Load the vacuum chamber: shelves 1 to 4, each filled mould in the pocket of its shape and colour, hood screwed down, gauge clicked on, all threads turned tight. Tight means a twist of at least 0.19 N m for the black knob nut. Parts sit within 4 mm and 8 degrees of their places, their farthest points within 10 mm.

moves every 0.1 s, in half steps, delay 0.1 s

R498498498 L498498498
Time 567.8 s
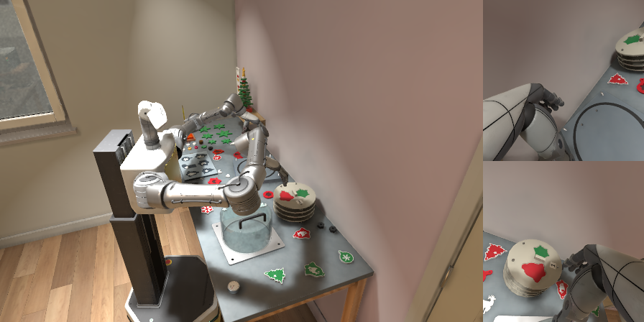C532 R529701529500600500600500497104t509490633i525612635m507613635r489613631e498653442 L513703649500600500400500503104t509510633i525388635m506387635r489387631e422697687

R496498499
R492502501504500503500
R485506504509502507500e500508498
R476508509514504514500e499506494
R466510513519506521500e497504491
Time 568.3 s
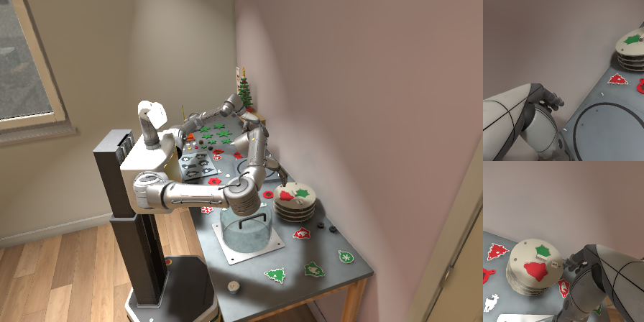C532 R527701530496600504600504496104t509490633i525612635m507613635r489613631e498653441 L513703649500600500400500503104t509510633i525388635m506387635r489387631e422697687

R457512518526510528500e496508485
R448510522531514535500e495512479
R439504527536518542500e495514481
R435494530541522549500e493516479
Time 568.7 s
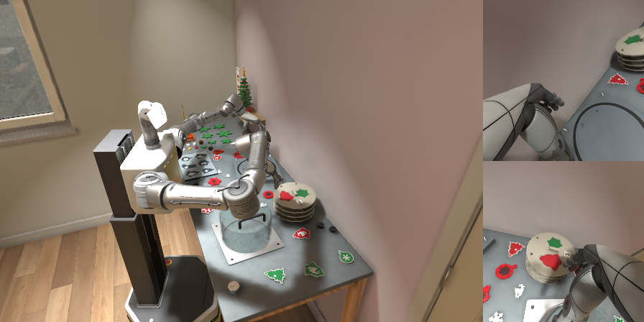C532 R518704535477595523596526491104t509490633i525612635m507613635r489613631e497655438 L513703649500600500400500503104t509510633i525388635m506387635r489387631e422697687

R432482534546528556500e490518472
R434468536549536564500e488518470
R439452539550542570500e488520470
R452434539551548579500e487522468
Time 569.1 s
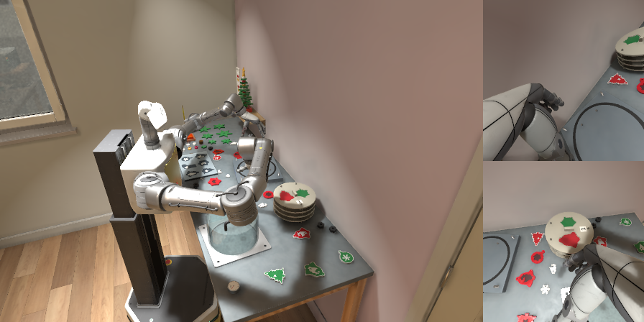C532 R505700543455572552580559487104t509490633i525612635m507613635r489613631e495657434 L513703649500600500400500503104t509510633i525388635m506387635r489387631e422698687

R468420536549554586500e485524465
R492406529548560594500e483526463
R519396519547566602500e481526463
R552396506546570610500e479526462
